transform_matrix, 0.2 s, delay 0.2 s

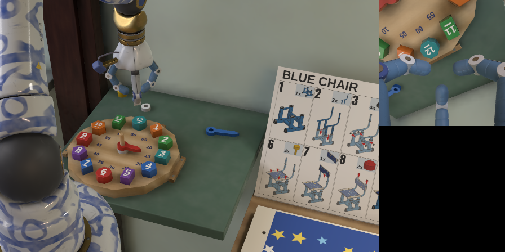R 548 28 97, 0 0 -100, 89 46 0, 33, tips 0 -24 133, 21 12 133, -21 12 132. Base. Camera -544 -453 935, 75 24 -62, 30 -95 0
matrix: -0.458 0.889 -0.002 0.548 0.889 0.458 0.002 0.028 0.003 -0.001 -1.000 0.097; gripper: 0.033; thumb: 0.000 -0.024 0.133; index: 0.021 0.012 0.133; middle: -0.021 0.012 0.132
base: 0.000 0.000 0.000

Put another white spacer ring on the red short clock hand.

matrix: -0.556 0.831 0.000 0.623 0.831 0.556 0.005 0.036 0.004 0.003 -1.000 0.049; index: 0.022 0.012 0.133
